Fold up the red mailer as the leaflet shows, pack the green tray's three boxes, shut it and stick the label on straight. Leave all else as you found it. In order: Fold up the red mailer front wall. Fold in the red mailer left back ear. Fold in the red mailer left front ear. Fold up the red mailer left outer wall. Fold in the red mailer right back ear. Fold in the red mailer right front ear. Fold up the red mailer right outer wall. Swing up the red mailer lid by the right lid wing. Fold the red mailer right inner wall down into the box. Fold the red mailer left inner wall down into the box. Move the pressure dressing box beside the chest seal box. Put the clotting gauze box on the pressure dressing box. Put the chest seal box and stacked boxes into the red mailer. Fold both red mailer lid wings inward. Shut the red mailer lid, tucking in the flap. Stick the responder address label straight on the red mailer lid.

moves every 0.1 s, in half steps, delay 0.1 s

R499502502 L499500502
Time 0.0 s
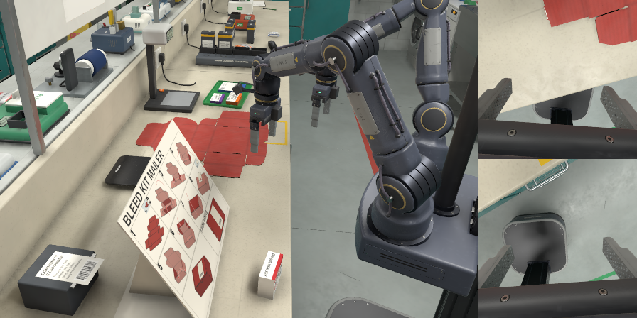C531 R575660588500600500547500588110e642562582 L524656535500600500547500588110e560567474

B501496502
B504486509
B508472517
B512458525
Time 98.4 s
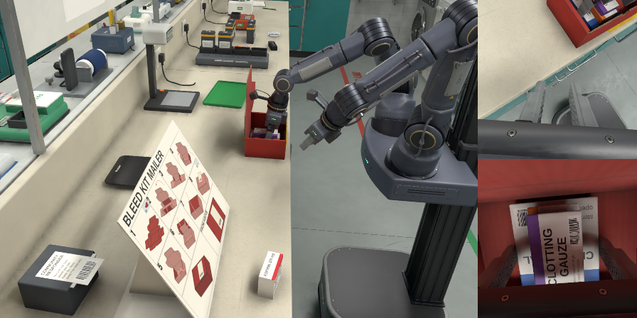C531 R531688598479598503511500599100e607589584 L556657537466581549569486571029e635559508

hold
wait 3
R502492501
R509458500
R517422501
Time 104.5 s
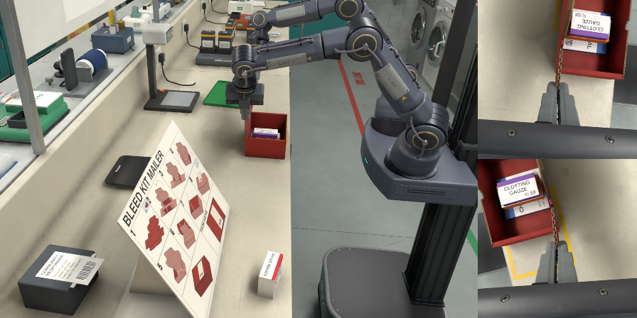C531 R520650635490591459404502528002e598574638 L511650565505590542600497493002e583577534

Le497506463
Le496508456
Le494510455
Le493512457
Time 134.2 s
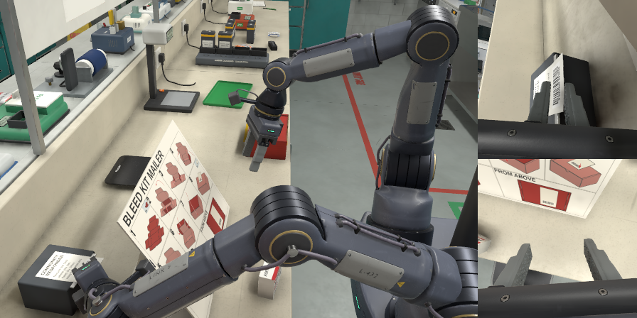C531 R512643483474596495477499597064e597557464 L429669415453537580541590483016e521603372

hold
L502498501500500500497
hold
L503498499500500500497
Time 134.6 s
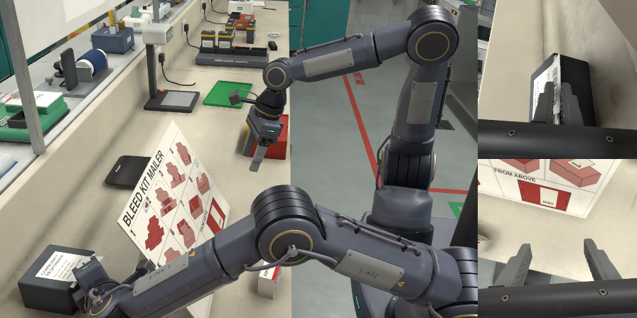C531 R512643483474596495477499597064e597557464 L429669415453537580541589483008e521602372

hold
L504502500500500500497
hold
hold
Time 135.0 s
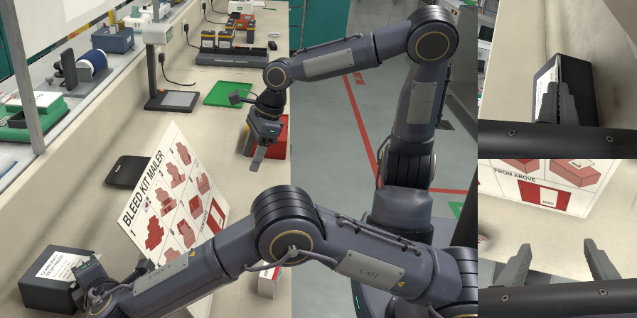C531 R512643483474596495477499597064e597557464 L429668415452535580540590484001e521602372

hold
hold
hold
L505496498498500504500
L505486498498500510500
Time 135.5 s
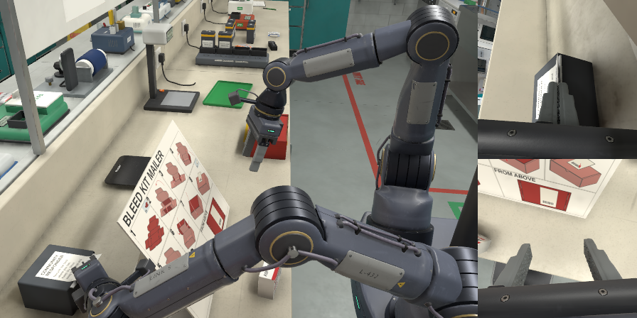C531 R512643483474596495477499597064e597557464 L429668415452535580540590485001e521603372

L505474498500502515500
L505468494501502518500
L501456470502500521500
L500446443503500523500
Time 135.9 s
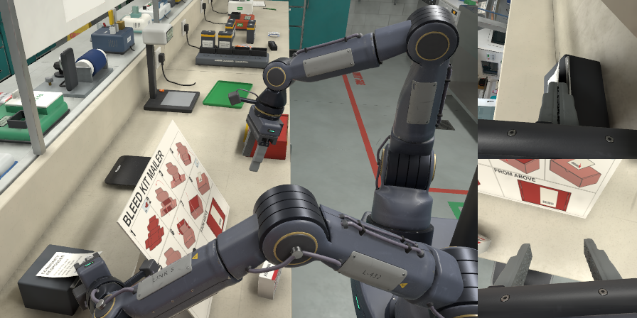C531 R512643483474596495477499597064e597557464 L429664414449529581531594486000e522600370

L500446423503500523500
L504454418503500519500
L506462415502500514500
L511468413503502512500
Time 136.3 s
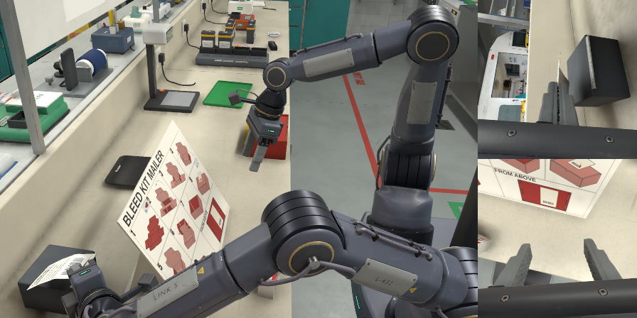C531 R512643483474596495477499597064e597557464 L429654400445519581516598488000e525598362

L524474417504502511500
L540474426502500510500
L561476442
L580480459
